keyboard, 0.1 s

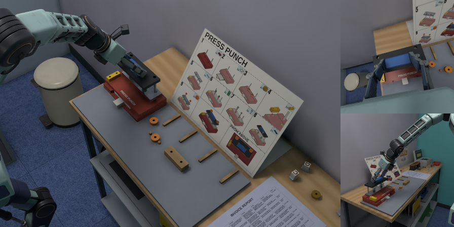R -127 956 1024, 45 82 35, 62 0 -79, 79. Base. Camera 1117, 0 76 64, 100 0 0

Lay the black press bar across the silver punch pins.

> f3 x10
